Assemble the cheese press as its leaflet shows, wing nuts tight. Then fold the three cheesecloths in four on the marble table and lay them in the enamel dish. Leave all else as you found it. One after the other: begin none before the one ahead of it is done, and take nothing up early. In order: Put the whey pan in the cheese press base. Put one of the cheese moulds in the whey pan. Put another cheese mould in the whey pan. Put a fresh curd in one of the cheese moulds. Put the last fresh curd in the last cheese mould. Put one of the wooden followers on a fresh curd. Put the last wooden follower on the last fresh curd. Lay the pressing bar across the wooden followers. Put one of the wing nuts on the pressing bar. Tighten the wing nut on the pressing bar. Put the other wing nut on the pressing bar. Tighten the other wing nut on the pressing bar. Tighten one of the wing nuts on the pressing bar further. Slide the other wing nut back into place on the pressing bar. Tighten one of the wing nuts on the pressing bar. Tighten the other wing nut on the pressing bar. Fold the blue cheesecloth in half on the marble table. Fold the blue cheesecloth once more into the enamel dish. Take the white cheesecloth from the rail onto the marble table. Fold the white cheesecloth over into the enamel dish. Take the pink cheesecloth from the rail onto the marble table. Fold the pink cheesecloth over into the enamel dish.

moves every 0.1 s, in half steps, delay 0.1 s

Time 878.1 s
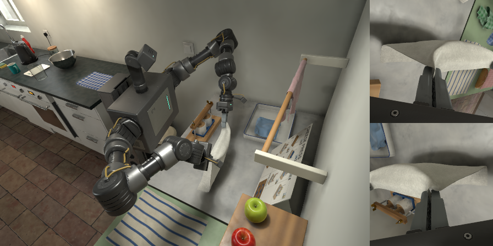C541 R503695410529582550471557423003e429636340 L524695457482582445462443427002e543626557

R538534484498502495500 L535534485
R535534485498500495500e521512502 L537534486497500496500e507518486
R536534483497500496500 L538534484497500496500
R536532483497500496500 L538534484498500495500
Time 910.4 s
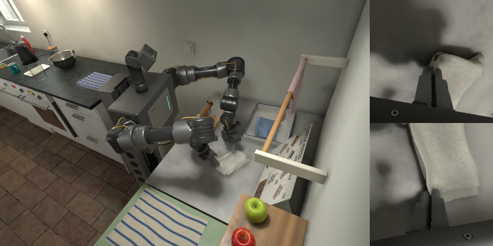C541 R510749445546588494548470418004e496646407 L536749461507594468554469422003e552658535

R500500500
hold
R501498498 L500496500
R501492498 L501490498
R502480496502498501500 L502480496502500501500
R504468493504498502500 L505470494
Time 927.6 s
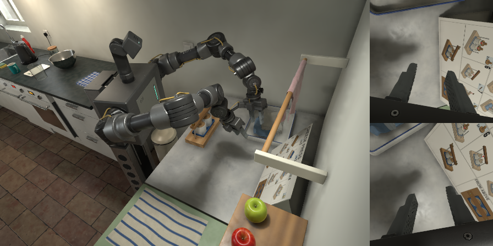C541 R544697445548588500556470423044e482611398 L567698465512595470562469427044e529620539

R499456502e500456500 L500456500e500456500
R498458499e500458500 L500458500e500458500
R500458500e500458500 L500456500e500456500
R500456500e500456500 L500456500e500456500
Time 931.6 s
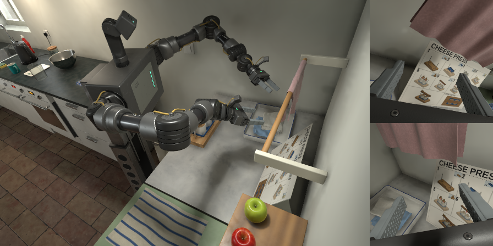C541 R560666438593535511513496401082e475613372 L591666483552536422433461437081e525616587

R514488496511508483500 L519488515497522471500
R513488498511506483500 L519486515495520470503
R513488498513506484500 L519488515495520470500
R513486493513508484505 L519488515496520473500
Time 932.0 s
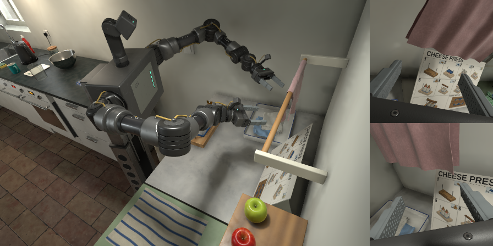C541 R563664438596525509509502400085e476616372 L595664486547525415419474447087e525620589

R512488495512508486500 L518488514497520476500
R509492496509506487500 L514490512496516478503
R506494497507504490500 L509494509498512483500
R504494497 L506496505498508490500
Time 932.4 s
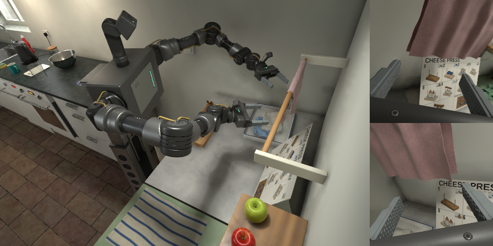C541 R565662437599515505504509401090e477619373 L598662489539516409409488459090e525625589

R503496499502500496500 L504496502498504495500
hold
hold
hold
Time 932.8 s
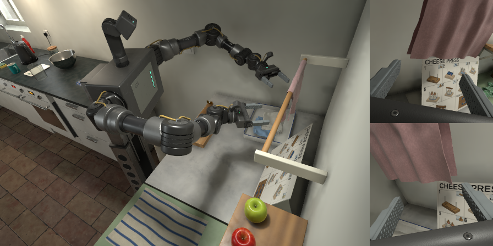C541 R566661436599514506504510401090e477619374 L599661489537514408408490461090e526626588

hold
R506500501 L502500492
R515502501498500499500 L508502481499500497500
R527504505499500497500 L512504468
R535506507497500496500 L516504461497500496500
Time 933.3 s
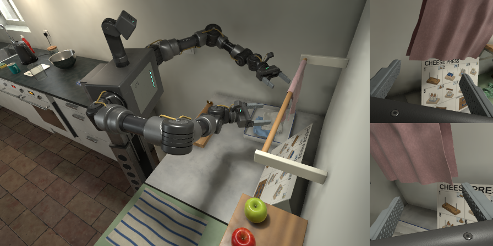C541 R568662437599513505504509401090e478619375 L600662486538513408408491461090e527627585

R537506506 L517504459
R536506505497500496500 L517506464
R531504505 L514502469499498497500
R528504503 L510502472
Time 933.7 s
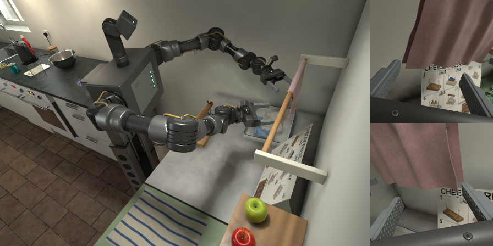C541 R576663438599511505504508400090e481622379 L603663478538512408408492461090e530630578

R527502501 L510502473
R527502501 L510502473500500500500
R527502501 L511504474
R526502502 L510504473
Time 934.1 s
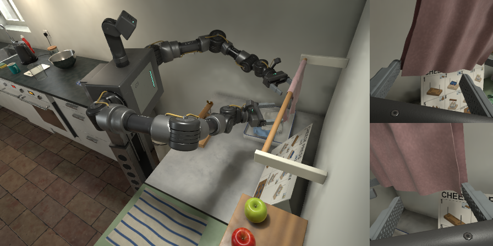C541 R582663438599511505504508400090e483623382 L606663473538511408408492461090e531632572

R521502502 L508504480
R515502501 L506500485
R507500499
L499498497
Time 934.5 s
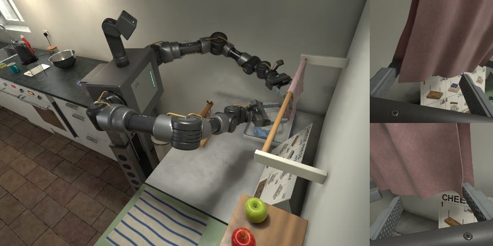C541 R585664439599511505504508400090e484625383 L607664470538512408408492461090e532633569

hold
hold
hold
hold
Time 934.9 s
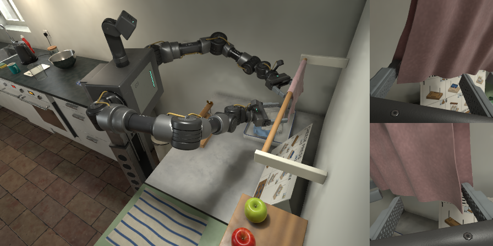C541 R585664439599511505504508400090e484625384 L607664470538511408408492461090e532633569

hold
hold
hold
hold
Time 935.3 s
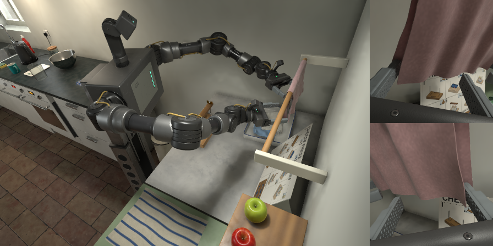C541 R585664439599511505504508400090e484625384 L607664470538511408408492461090e532633569

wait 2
L500500500
hold
R498500499500500500489 L502500501500500500488
R497500496 L503500504
R497500494500500500478 L503500506500500500477
R496500491 L503498508
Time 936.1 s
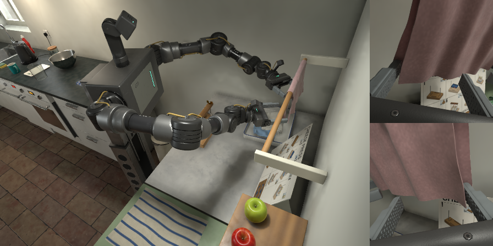C541 R585664438599511505504508400078e483625383 L607664470538512408408492461075e532633569

R493500492500500500484 L505498507500500500488
R493500492 L505500507
R495498493500500500489 L503500506500500500489
R495500493 L503500508
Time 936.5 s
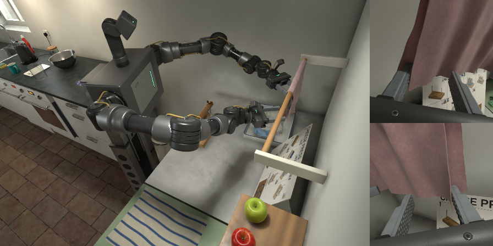C541 R584664436599511505504508400049e482624381 L608664472538511408408492461049e532633569

R495500493500500500489 L503500508500500500489
R495500493 L505500507
R495498493500500500489e497490496 L505500507500500500488
R495500493 L505500507
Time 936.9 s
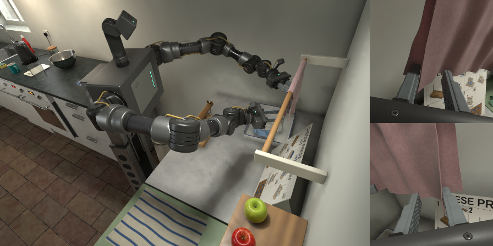C541 R583664435599511505504508400026e482623380 L609663473538511408408492461026e532634570

R495500493500500500489 L503500508500500500489
R495500493 L503498506
R495498493500500500490 L503500506500500500495
R497500494 L503500504500500500495
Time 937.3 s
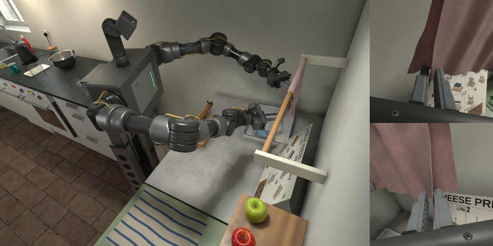C541 R582664434599511505504508400004e481623379 L610663475538511408408492461003e531634570

R497500496
hold
hold
hold
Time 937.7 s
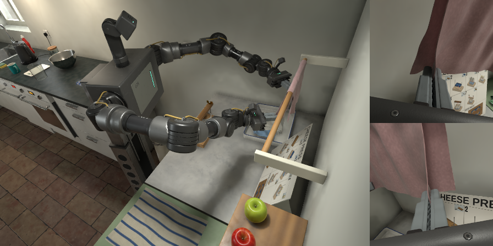C541 R581664433599511505504508400002e481622379 L610664475538511408408492461002e531634570

hold
L500500500
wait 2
R495498502501500503500 L494498503501500503500
R490496506503500506500 L486496509503500506500
R481492510508500511500 L478492516506502510500
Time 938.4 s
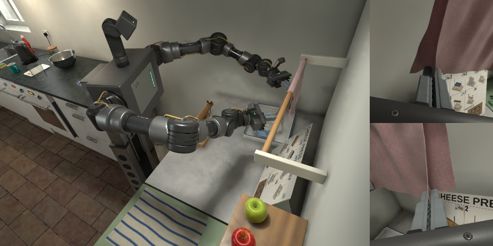C541 R581664433599512505504508400002e481622379 L610664475538512408408491461002e531634570

R471488516510500515500 L468488522510502515500
R462484521513498518500 L459484526512502520500
R456480524516498522500 L451480528513502523500e485432542
R455472521516498525500 L450474530516502526500e481428540
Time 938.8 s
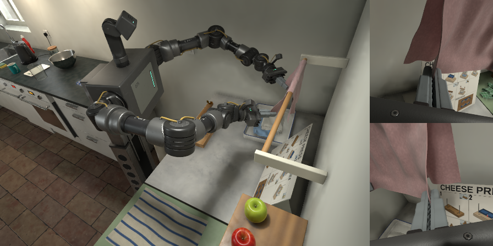C541 R574661437597524508504518402002e478621374 L602661481535524409410482461002e529623580

R457462522516498526500 L451464528517500527500
R458450521516498529500 L453450525517500527500
R456444520517498532500e492436507 L452442522518500530500
R458436516517498532500e492424511 L453434520520500531500e475432516
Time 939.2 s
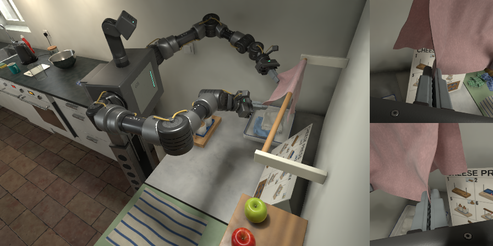C541 R565652442591540514501530405002e476613374 L593652486529540413415470458002e524608586

R457434518519498533500e488422514 L452432518520498531500
R457434518519498533500 L454432519520498531500
R457432518519498533500 L454430519520498531500
R457432518517498532500 L454430519518498530500
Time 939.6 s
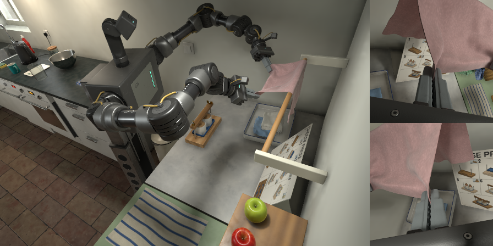C541 R556639445580557521495541409002e473598375 L583639490520557420423459452002e519595588

R457432518516498529500 L452432518518500530500
R457430518515498528500 L453430516517500527500
R456432515514498525500 L454430514516498525500
R457432513513498523500 L455430512513498523500
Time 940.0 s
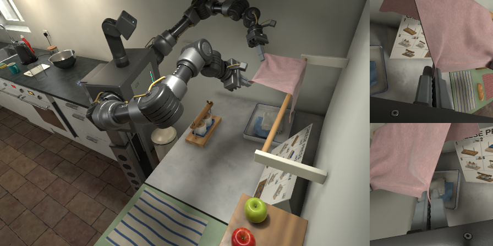C541 R548625449567568529487549414002e470588378 L574625494509568427432451446002e514582585

R458432512511498522500 L455430512513498523500
R458430512511498522500e468436517 L455428512514498521500
R457430513509498521500e465434520 L454430514512498520500
R457430513510500519500e465438520 L452430513512498520500
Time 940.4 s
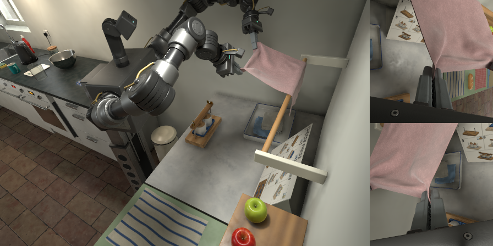C541 R539611451556575535480553418002e464577381 L565611496500575433441446440002e508572581

R457432513509498521500e466444521 L452430513512498520500
R456434511509498521500e468448522 L453432512513498518500
R457440509509498518500e467454519 L451440511511498517500
R455452508508498515500e465462511 L451452508510498515500
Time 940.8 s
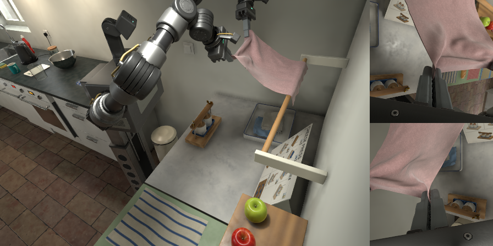C541 R531599453547579540475555421002e459568384 L556599499492579439448445435002e504564576

R452460506507498513500e467470503 L448460509507498513500
R448472504506498510500 L444474507506498510500
R449482502505496507500 L443482506504498509500
R453488503503496506500 L448488504503498506500
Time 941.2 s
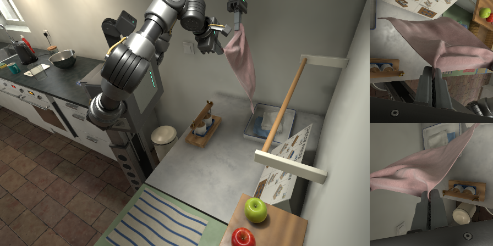C541 R520592454539580545472557423002e452562383 L544592501486581443454444431002e496558576

R461490502502498505500e478490491 L457488504502498505500
R472492501500498504500e476486494 L470492502
R481496501501498503500e480490494 L478494502501498503500
R490498502
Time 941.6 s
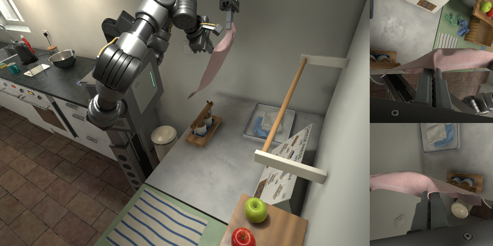C541 R514590455536581546471557423002e448560382 L537590501485581443456443430002e494557580

L497500501
hold
hold
hold
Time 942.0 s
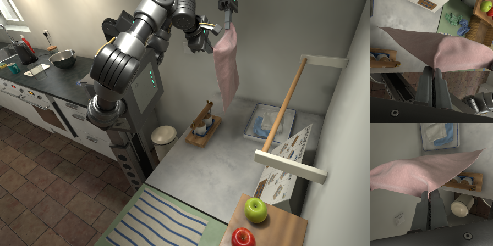C541 R514590455536581546471557423002e447560382 L537590501485581443457443430002e494557580

hold
hold
hold
hold
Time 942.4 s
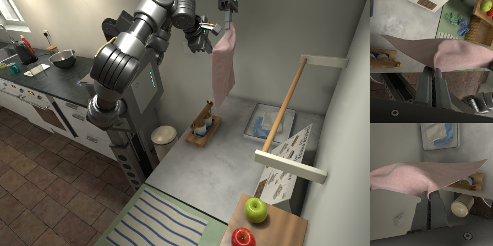C541 R513590455536581546471557423002e447560382 L537590501485581443457443430002e494557580

hold
hold
hold
B506500491
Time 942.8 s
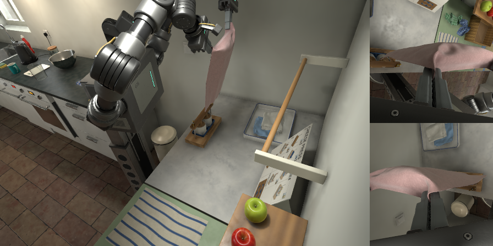C541 R514590455536581546471557423002e447560382 L537590501485581443457443430002e494557580

B519500475
R505502496 L505502496 B531499456
L513506489 B535498445
B528498451
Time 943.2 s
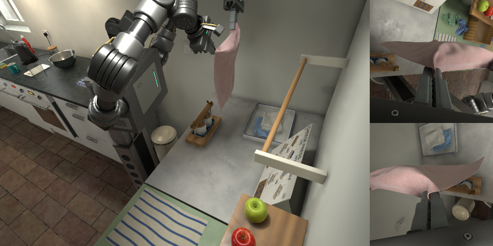C541 R519590444540581543466557425002e448560375 L546590489481581444452443434002e510557569

L501500489502502501500 B516499469
L484492505
R471488521 L473488522
hold
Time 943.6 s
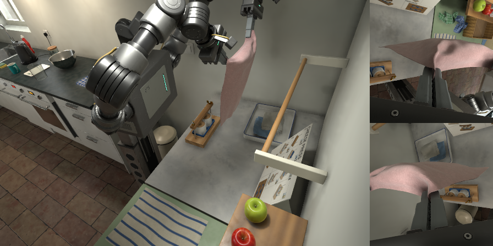C541 R522591433542581542461557428002e444560371 L551590476476581447448443436002e517557562

hold
L509504496500498500500
hold
hold
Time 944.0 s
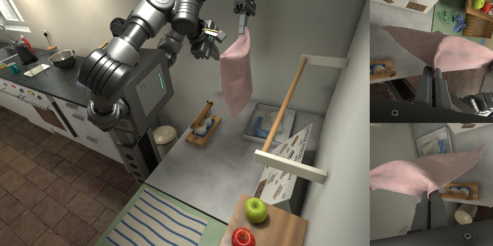C541 R521590436542581541461557427002e445560372 L550590479478581446448443436002e517557562

R498498499502500501500
hold
hold
R499500502 L498500504 B500500500
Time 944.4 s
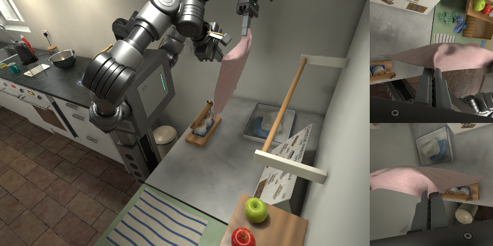C541 R520590436541581542461557428002e445561371 L549590479478581446448443436002e518557562

hold
R508512493e500508500 L508510493e501506498
R502518496e500518500 L502518496e499518497
R495530502e500532500 L495530502e499532497
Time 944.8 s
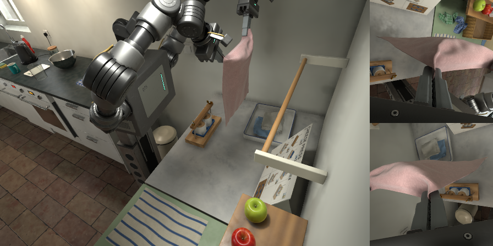C541 R522592435541581542461557428002e446562371 L551592478478581446448443436002e518559562

R494540503e500542500 L494542503e502542501
R498554504e503550495 L499554502e504550505
R503556499e503550495 L503556499e504550505
R504550497e501548498 L504550497e502548501
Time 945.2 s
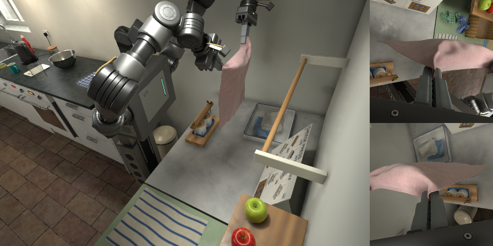C541 R520601436542581541461557428002e446569371 L550600479478581446448443436002e518566562

R501546498e500546500 L501546498e500546500
R497546501e500546500 L497544501e500546500
R495544502e500544500 L496544503e500544500
R497542501e500544500 L499544502e500544500
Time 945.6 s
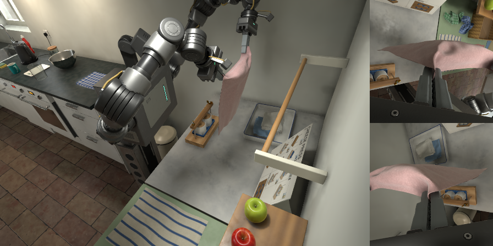C541 R521610435541581542461557428002e446579371 L550610478478581446448443436002e519575563

R501542498e499542502 L502542501e498542499
R503546499e500544500 L501544498e500544500
R500544500e500544500 L500544500e500544500
R497542501e500544500 L497544501e501544498
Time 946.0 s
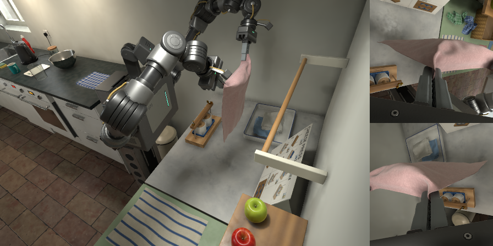C541 R521620435541581542461557428002e446590370 L550620478478581446448443436002e519587563

R498538499e498542504 L499538502e497540496
R500530500e498536508 L500530500e493536492
R500518500e498522508 L500516500e495520493
L498506499e497508496
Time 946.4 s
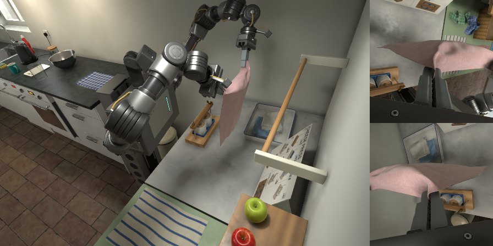C541 R521627435541581542461557428002e445597371 L550626479478581446448443436002e518594562

hold
hold
R500500500
hold
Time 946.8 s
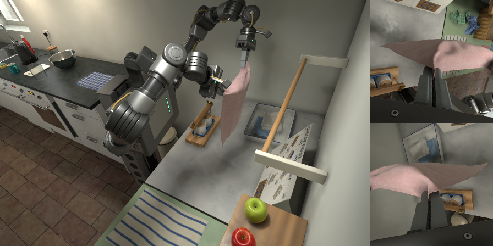C541 R521626435542581542461557428002e445597371 L550626479478581446448443436002e518594562

hold
hold
hold
hold
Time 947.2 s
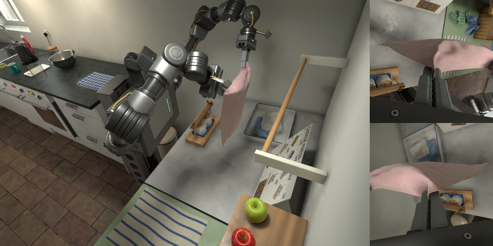C541 R521626435541581542461557428002e445597371 L550626478478581446448443436002e518594562

R495506497 L494506499
R487514495500498500500 L486512497500498500500
R476524490501496503500 L470524493501498503500
R465534486501496503500 L458534489501496503500
